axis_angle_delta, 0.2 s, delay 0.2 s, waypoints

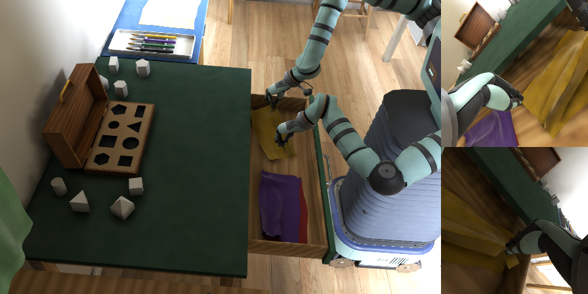R 587 -84 785, -3 -2 -100, 100 4 -3, 0, tips 11 35 106, 19 40 105, 3 42 106. L 560 99 786, -3 0 -100, -99 -10 3, 0, tips 12 -38 103, 19 -43 106, 3 -41 105. Base. Camera 772 945 1728, 0 -65 -76, -100 -6 5

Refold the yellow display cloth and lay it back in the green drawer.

right position: 0.0 0.1 0.8; rotation: 0.18 0.97 0.15 0.5; thumb: 0.8 4.7 -3.1; index: -0.6 -2.9 -2.0; middle: 0.2 -1.7 -1.1
left position: 0.0 0.1 0.6; rotation: -0.21 0.90 -0.38 0.3; thumb: -0.1 -0.1 -0.1; index: 0.0 0.1 0.0; middle: -0.1 0.0 0.0
base: 0.0 0.0 0.0
